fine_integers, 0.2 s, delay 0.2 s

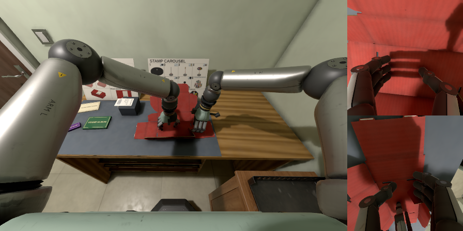R 542 -131 55, -9 20 -98, -100 -3 9, 36, tips 0 -28 145, 23 26 146, 0 26 146, -23 26 146. L 566 32 31, 14 6 -99, 4 -100 -6, 61, tips 0 39 144, 23 -40 147, 0 -40 147, -23 -40 146. Base. Head 0 48. Camera 131 -1 611, 67 0 -74, 0 -100 0
54208,-13063,5494,-21786,21324,3101,3574,0,-2775,14500,2303,2583,14643,0,2570,14642,-2303,2603,14631,56641,3161,3134,-30756,-590,-2140,6137,0,3935,14425,2303,-3982,14656,0,-3973,14657,-2303,-3983,14643,0,0,0,-2,8376

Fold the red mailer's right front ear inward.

52416,-9800,4049,-22211,22221,4941,3571,0,-2760,14538,2303,2642,14695,0,2631,14715,-2303,2448,14601,56612,3412,2142,-30445,-593,-2062,7052,0,4863,14636,2303,-4018,14658,0,-4008,14659,-2303,-4010,14647,4,-2,-2,-7,8377
